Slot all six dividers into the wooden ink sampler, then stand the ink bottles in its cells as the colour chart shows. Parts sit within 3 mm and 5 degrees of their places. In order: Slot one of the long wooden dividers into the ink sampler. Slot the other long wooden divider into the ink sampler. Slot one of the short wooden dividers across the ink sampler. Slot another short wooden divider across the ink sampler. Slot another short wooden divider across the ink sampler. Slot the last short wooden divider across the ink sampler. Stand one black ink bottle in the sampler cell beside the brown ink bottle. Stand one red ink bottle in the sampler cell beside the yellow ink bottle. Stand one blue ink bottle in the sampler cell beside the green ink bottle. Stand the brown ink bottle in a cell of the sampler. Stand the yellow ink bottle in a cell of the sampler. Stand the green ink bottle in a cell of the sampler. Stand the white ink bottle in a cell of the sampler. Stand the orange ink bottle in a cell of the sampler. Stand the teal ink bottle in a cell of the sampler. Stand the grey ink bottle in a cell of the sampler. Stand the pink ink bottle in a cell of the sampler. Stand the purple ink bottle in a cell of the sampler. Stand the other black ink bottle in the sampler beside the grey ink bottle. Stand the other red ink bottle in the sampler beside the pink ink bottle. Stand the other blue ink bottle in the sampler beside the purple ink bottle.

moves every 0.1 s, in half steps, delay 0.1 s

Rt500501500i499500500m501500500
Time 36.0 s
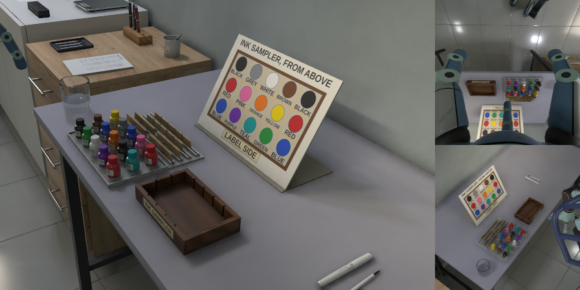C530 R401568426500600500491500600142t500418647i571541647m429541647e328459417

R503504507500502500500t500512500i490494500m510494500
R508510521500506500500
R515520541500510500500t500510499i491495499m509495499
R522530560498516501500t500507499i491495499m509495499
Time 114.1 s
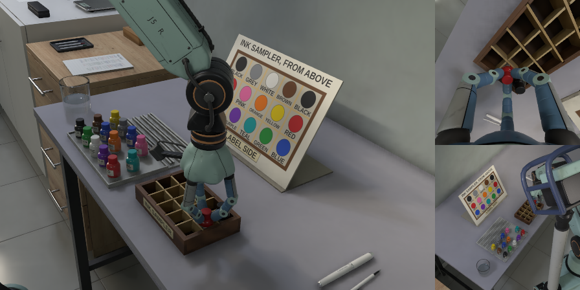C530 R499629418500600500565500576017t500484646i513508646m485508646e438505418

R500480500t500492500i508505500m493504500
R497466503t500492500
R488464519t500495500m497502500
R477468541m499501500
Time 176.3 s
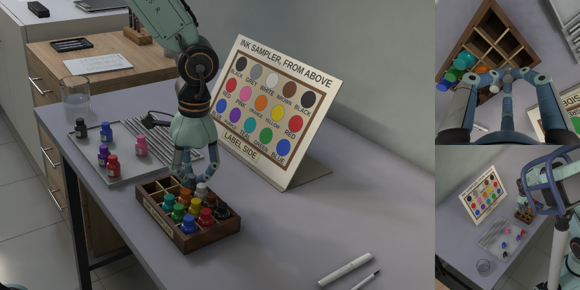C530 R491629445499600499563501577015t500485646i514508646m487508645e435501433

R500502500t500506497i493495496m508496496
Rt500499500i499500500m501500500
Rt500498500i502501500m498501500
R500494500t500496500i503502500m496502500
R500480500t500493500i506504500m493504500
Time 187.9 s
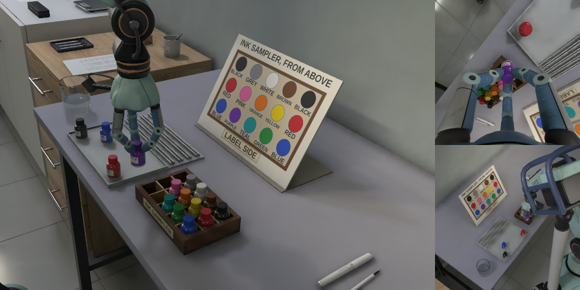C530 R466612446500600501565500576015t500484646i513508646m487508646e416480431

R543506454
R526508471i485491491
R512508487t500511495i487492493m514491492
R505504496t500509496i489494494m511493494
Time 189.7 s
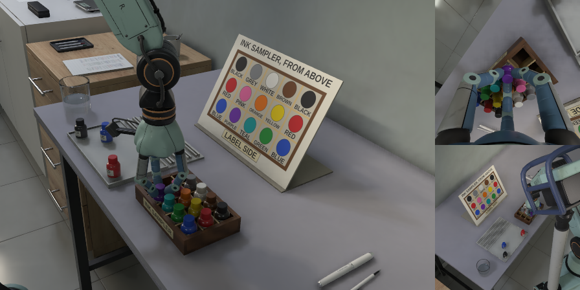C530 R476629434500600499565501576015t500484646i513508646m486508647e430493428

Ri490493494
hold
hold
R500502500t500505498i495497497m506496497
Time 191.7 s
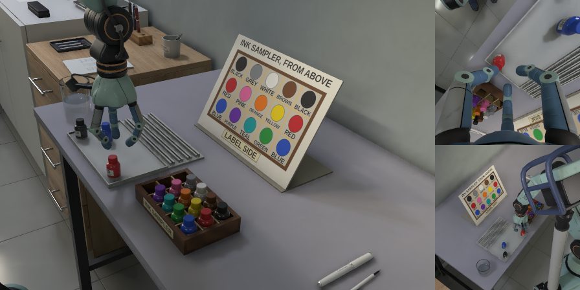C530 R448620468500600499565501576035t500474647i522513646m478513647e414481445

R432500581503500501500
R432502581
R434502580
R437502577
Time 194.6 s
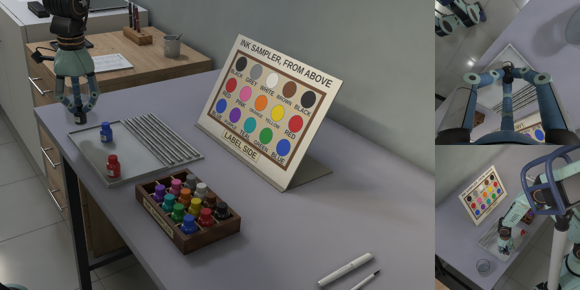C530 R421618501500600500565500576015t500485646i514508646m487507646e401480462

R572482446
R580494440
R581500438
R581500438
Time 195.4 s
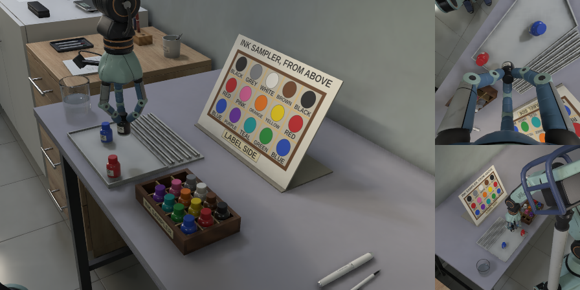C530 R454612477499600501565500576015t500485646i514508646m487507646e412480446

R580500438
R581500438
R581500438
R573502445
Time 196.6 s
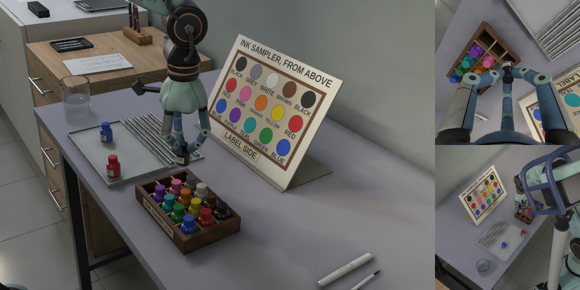C530 R486614452500600500565500576015t500485646i514508646m487507646e427491435

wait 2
R499518498
R499538498
R499548498
R500548500
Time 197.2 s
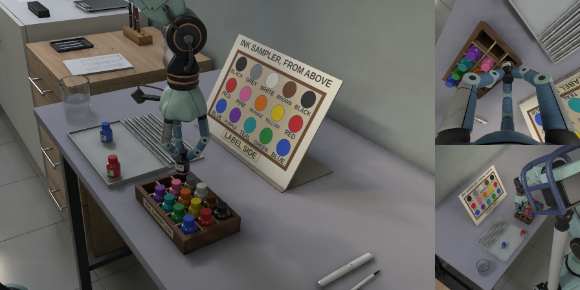C530 R486620452500600500565500576015t500485646i514508646m487507646e429493435

R500542500
R500532500
R500522500
R500512500
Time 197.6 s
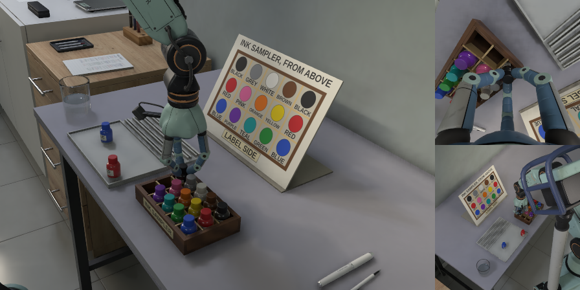C530 R486628452500600500565500576015t500485646i514508646m487507646e433498436

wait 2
R500502500t500509496i488493494m512494494
Rt500503499i496498498m504498498
R500500500t500499500i501501500m499500500
R500496500t500497500i503502500m497501500
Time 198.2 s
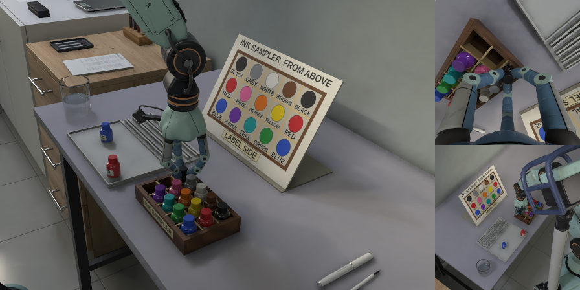C530 R486629452500600500565500576015t500485646i514508646m486508646e433499436

R500482500t500495500i504502500m496502500
R496466500t500491500i507504500m493504500
R480462503i505503500
R461466510i503502501
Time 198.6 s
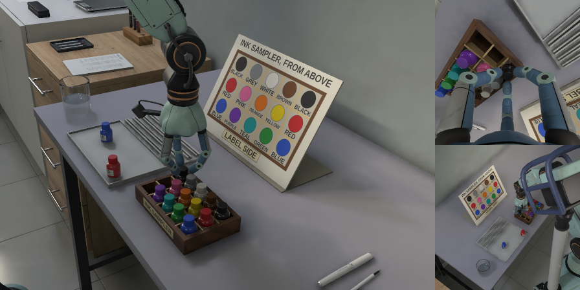C530 R486625452500600500565500576026t500479646i519511646m482510646e431497436

R434480518
R414492521
R402496524
R401498526
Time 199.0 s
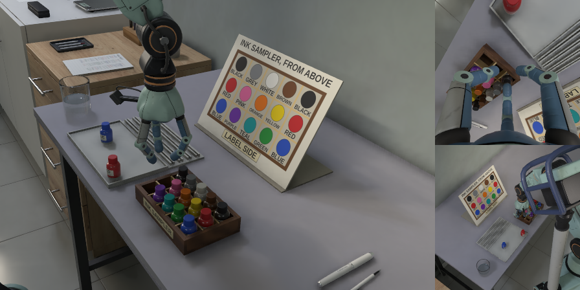C530 R473620455501600500565499576035t500474646i522513647m478512646e424488437

R407502524
R418506520
R441510513
R467512508
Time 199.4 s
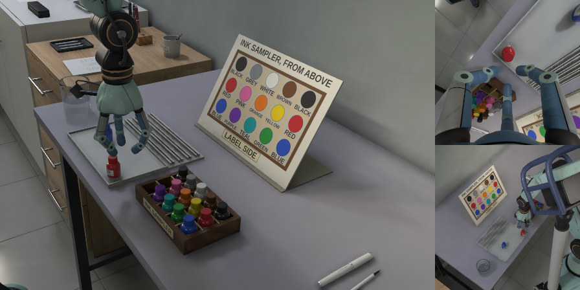C530 R452621460501600500565499576035t500474646i522513647m478512646e416481441

R487510505
R496504501
hold
hold
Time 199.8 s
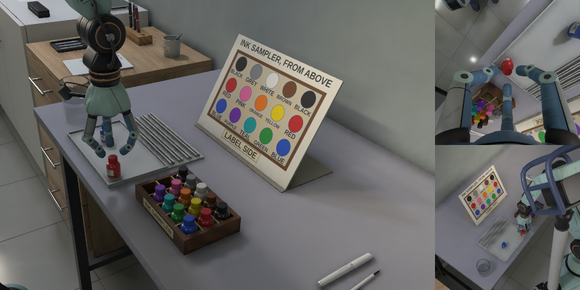C530 R448623461500600500565500576035t500474646i522513647m478512646e416482442

hold
R500512500t500504501i495497500m504498501
R500524500
R500528500t500504500i495497500m504498500
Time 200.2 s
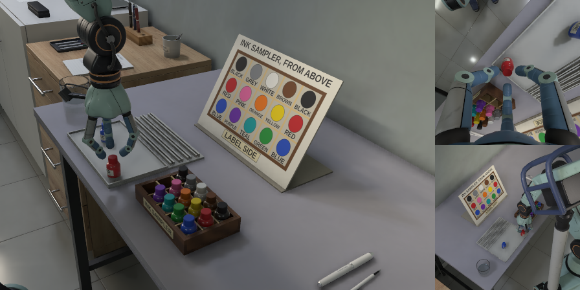C530 R448624461500600500565500576031t500476647i520512647m479512647e416482442

R500526500t500506500i495497500m506497500
R500518500i495497500
R500510500t500505500i495497500m505497500
R500504500t500505500i495497500m506497500
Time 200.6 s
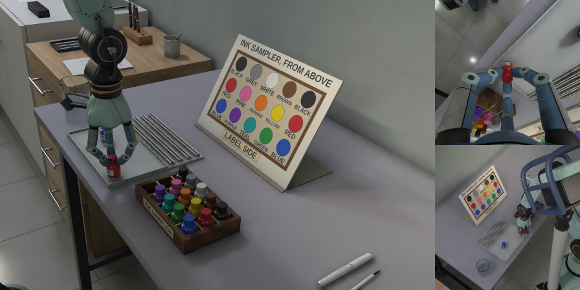C530 R448629461500600500565500576019t500482647i514508647m485509647e420486444

Rt500503498i495497497m505497497
Rt500508496i489494494m511494494
R500500500t500512493i484491489m516491489
R500490500t500513494i483491490m517490490
R500478500i484491490
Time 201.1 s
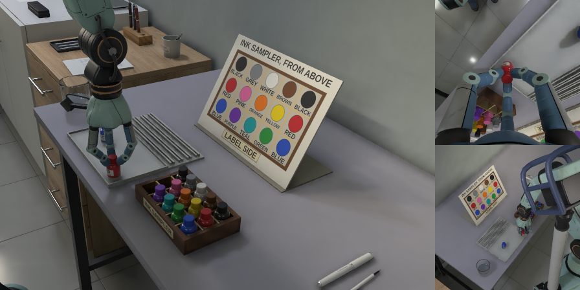C530 R448629461500600500565500576015t500484646i513507646m486508647e420486444

R502456499
R507438497
R526434488
R547446478
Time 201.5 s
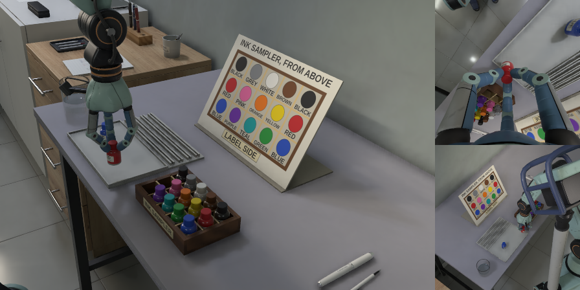C530 R449618461501600500565499576015t500484646i512507646m486508647e414480441

R573468467
R591488458
R595500456
R589504458
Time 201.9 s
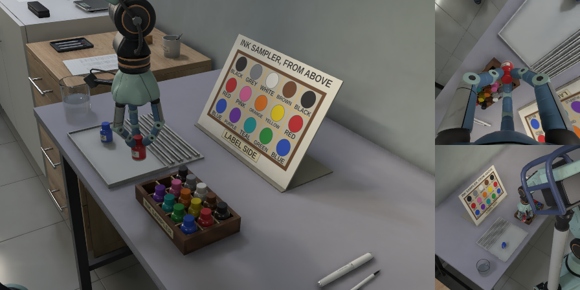C530 R466612453500600500565500576015t500484646i512507646m486508647e416480436

R567506469
R540508481
R520508490
R507506497
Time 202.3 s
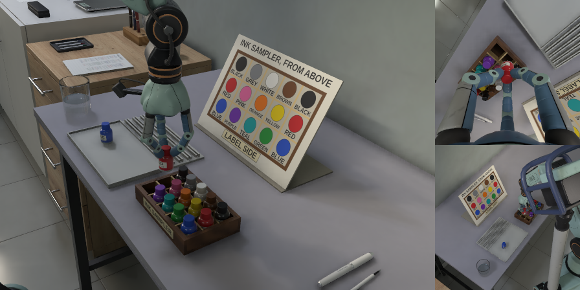C530 R479614447500600500565500576015t500484646i512507646m486508647e423486433

hold
hold
hold
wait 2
R498518501498500501500
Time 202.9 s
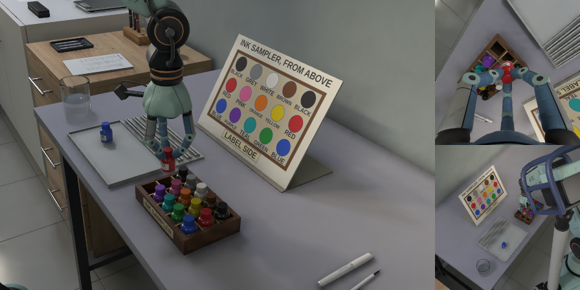C530 R479614447500600500565500576015t500484646i512507646m486508647e424486433

R497536503
R499546503
R500546500
R499542498
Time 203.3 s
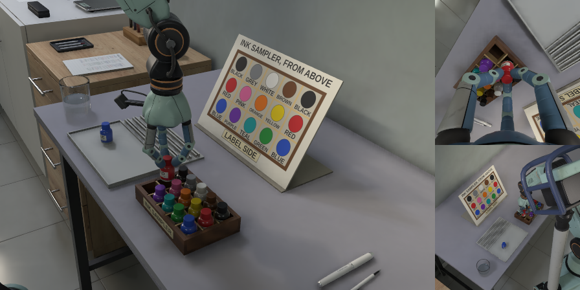C530 R479621447500600499565501576015t500484646i512507646m486508647e427490434

R500534500
R500520500
R500512500
hold
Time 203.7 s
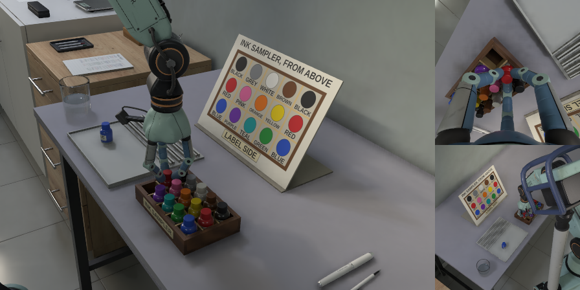C530 R479629447500600499565501576015t500484646i512507646m486508647e430495434

hold
R500502500t500510495i488493493m512492493
Rt500503499i496498498m504497498
Rt500499500i501501500m499501500
R500496500t500497500i503501500m497502500
R500482500t500495500i504502500m496502500
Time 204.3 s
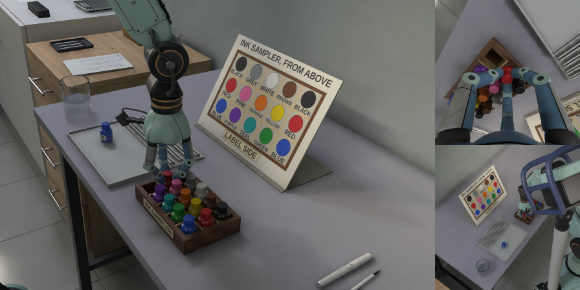C530 R479629447500600499565501576018t500483647i514508647m485509647e431495435

R497466503t500491500i509505500m492504500
R485462516t500494500i507504500m494503500
R470468535
R453480558m499501500
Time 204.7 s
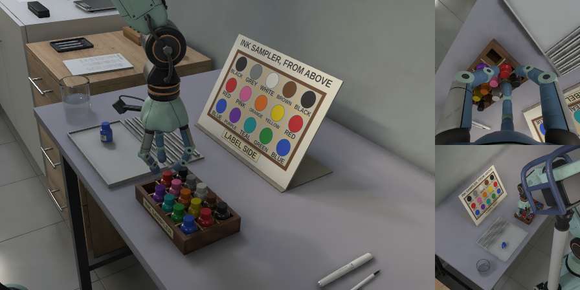C530 R476622450500600499565500576034t500475647i521512647m478512647e427491435

R439492576
R433498583
R431500583
R431500583
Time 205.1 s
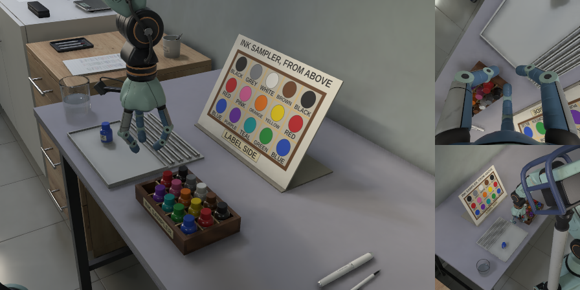C530 R463620466500600499565501576035t500475646i522513647m478513647e421486442

R433500583
R433500583503500501500
R433500583
R434502580
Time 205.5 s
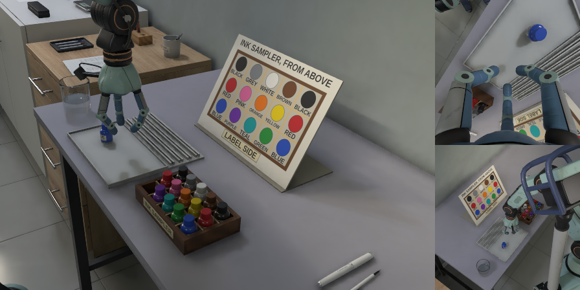C530 R448620484500600499565500576035t500475646i522513647m478513647e414484452

R441506571
R457510552
R477514530
R490510512
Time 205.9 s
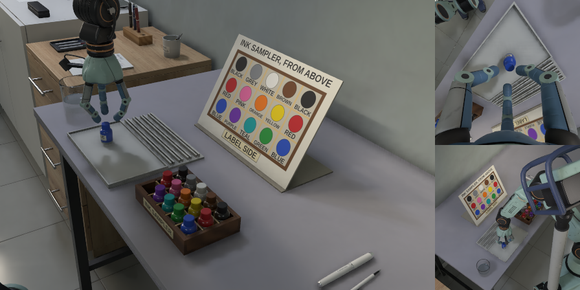C530 R437622498500600499565500576035t500475646i522513647m478513647e409485461

R497504503
hold
hold
hold
R500512500t500505500i496498500m505497500
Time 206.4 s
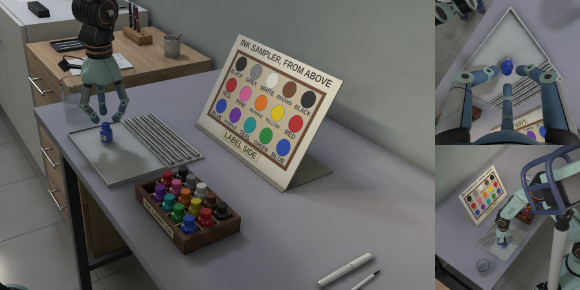C530 R436623499500600500565500576035t500475646i522513647m478513647e409486462

R499522498
R499526498t500505500i496498500m505497500
R500526500t500505500i495498500m505497500
R500518500t500505500i496498500m505497500
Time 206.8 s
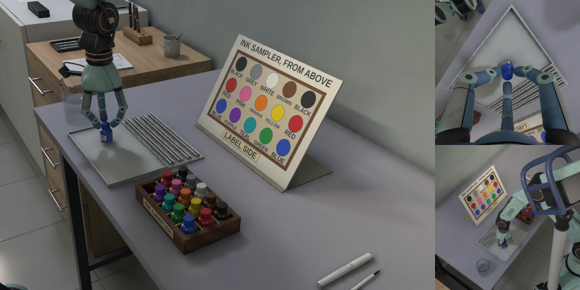C530 R436627499500600500565500576025t500480647i518511647m483510647e411489464

R500510500t500505500i496497500m505497500
Rt500503500i496497500m501500500
Rt500502499i497498499m504498498
Rt500507496i491495495m510494494
R500500500t500511494i486492491m516491491
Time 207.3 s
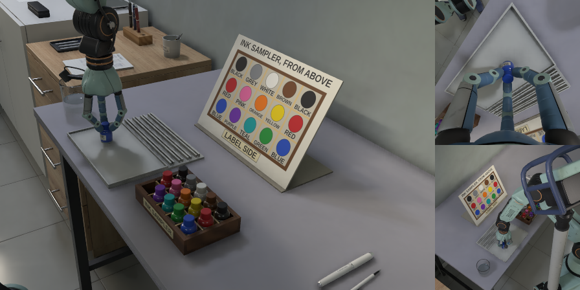C530 R436629499500600500565500576017t500484647i515509647m486508647e412490465

R500490500t500509496i489494494m513493494
R500478500i489494494
R502458499
R502440495
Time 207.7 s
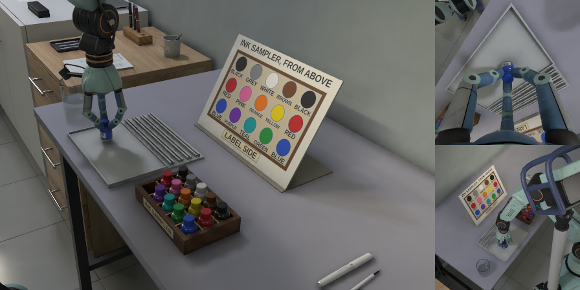C530 R436627499500600500565500576015t500485646i514508646m487507647e411489464

R511436479
R525444459
R540464436
R550486422t500509496i488494494m513493493
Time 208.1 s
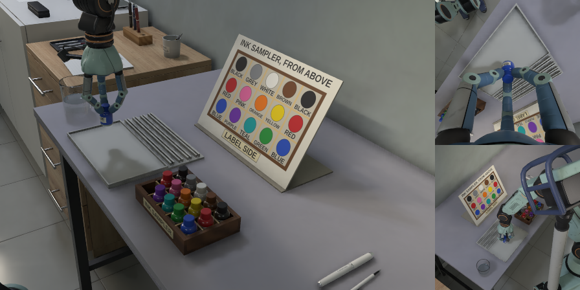C530 R439614494500600500565500576015t500485646i514508646m487507647e407480456

R555498413t500508496i489494494m512493493
R558500408t500509496i488494494
R556500409t500510495i486493493m514492492
R555500411t500512494i485492491m516492490
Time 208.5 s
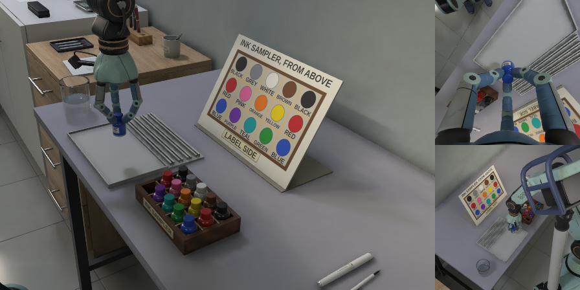C530 R450612475500600501565500576015t500485646i514508646m487507647e410479446

R556500411i484491491m516491490
R556500411
R555500413
R548502422t500511495i486492492m514492492
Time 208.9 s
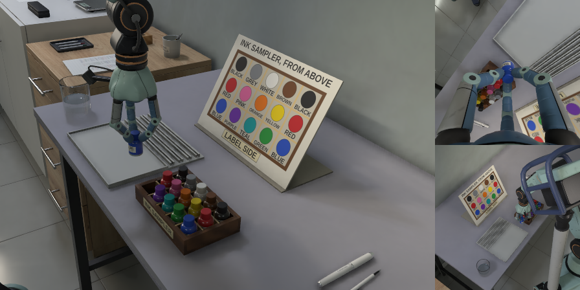C530 R463612456500600501565500576015t500485646i514508646m487507646e415480436

R536506442t500512494i484491491m516492491
R521510464t500510495i486493492m514493492
R511508483t500509496i488494494m512494494
R504506494t500508496i489494494m511494494
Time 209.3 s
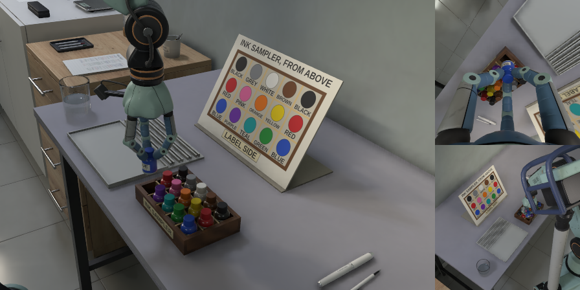C530 R471614443500600501565500576015t500485646i514508646m487507646e420482430

hold
R500500500499500498500
hold
hold
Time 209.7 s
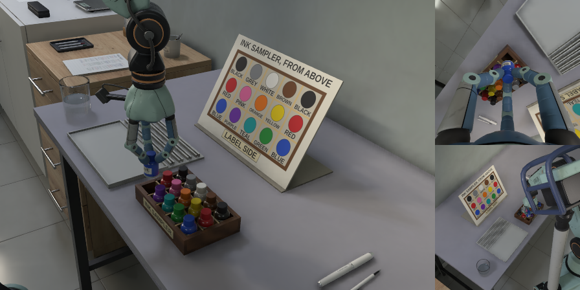C530 R471614442500600500565500576015t500485646i515508646m487507647e420483430

hold
R499516498
R500534496500498500500
R501546497
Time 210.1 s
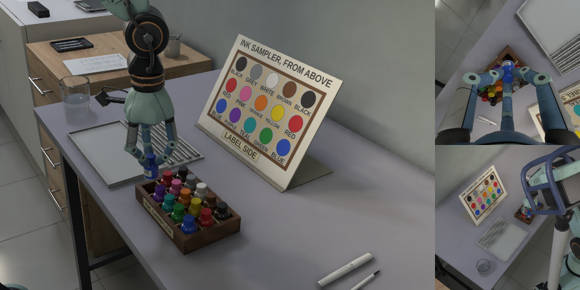C530 R471617442500600500565500576015t500485646i515508646m487507647e421483430

R502548499
R500542500
R500532500t500509496i487493493m513493493
R500520500t500508497i488494494m512494494
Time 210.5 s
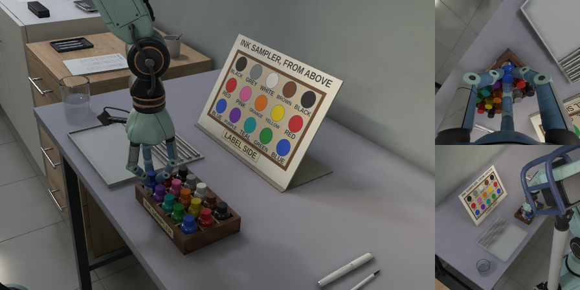C530 R471627441500600500564500577015t500485646i515508646m487507647e427489431

R500510500
R500504500t500508496
hold
hold
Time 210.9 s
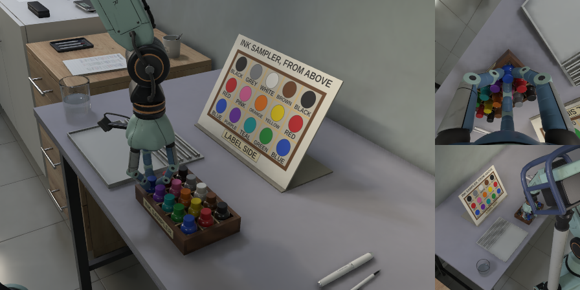C530 R472629441501600500564500577015t500485646i514508646m487507647e428491431

R500502500t500504498i494497497m506497497
Rt500500501i500499500m501500500
R500500500t500498500i502501500m498501500
R500494500t500496500i503502500m496502500
R500480500t500490500i509505500m490506500
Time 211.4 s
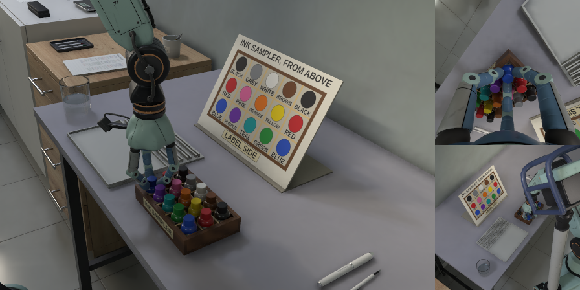C530 R472629441501600500564500577019t500483647i516509647m485508647e428491431

R500464500t500479500i518511500m481511500
R500448500t500483500i514509500m484510500
R500436500
R500422500i503502500
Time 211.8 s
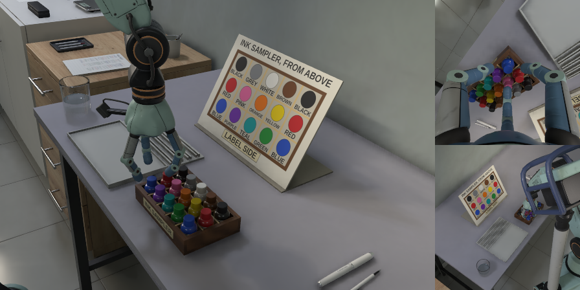C530 R472620441501600500564499577056t500464647i531518647m469518647e424487431

R500410500
R507410497
R517422494
R536442487
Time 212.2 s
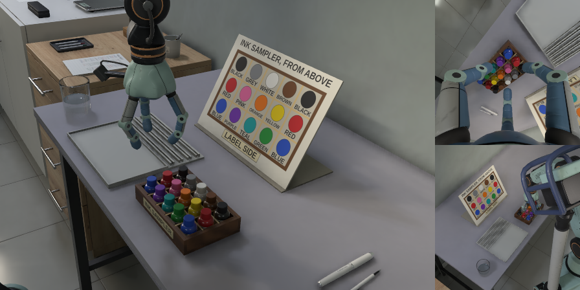C530 R473601441501600500564499577060t500462647i533519647m467519647e414477429

R548464480501500502500
R544486481
R531498486
R514500493
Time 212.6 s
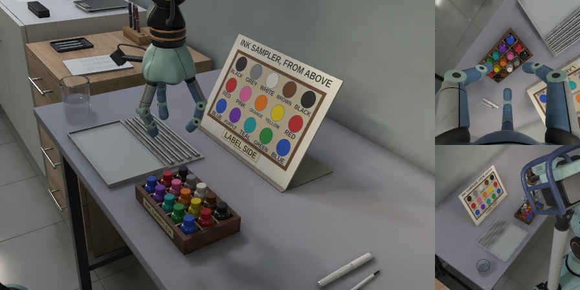C530 R482594437500600501564500577060t500462647i533519647m467519647e414477427

R504500499
hold
hold
hold
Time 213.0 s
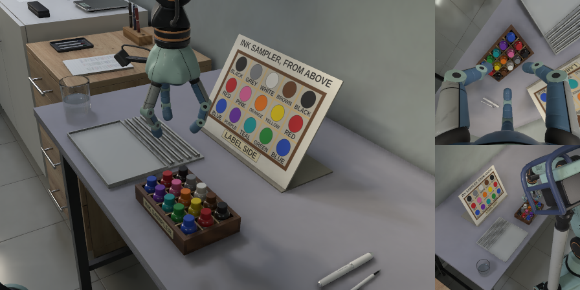C530 R483594437500600500564500577060t500462647i533519647m467519647e415478426

hold
hold
hold
hold
